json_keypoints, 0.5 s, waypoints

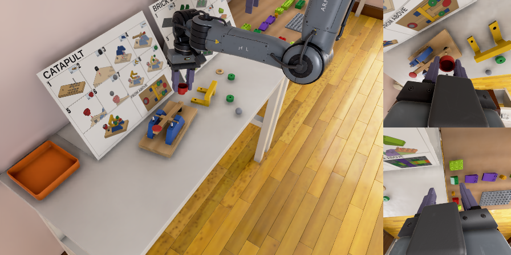R 380 -281 138, 0 0 -100, 0 -100 0, 60. L 385 292 114, -2 19 -98, -64 -75 -14, 37. Base. Camera -33 975 782, 33 -59 -73, -87 -49 1
{"right": {"points": [379.7, -281.3, 257.8, 379.8, -241.4, 137.8, 379.9, -321.4, 137.8]}, "left": {"points": [388.0, 269.0, 231.5, 367.0, 270.8, 109.9, 403.9, 313.9, 117.7]}, "base": [0.0, 0.0, 0.000]}

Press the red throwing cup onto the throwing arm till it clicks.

{"right": {"points": [379.5, -281.5, 257.8, 379.5, -241.6, 137.7, 379.5, -321.6, 137.8]}, "left": {"points": [389.7, 274.7, 206.4, 372.2, 281.6, 85.5, 402.9, 317.4, 92.5]}}
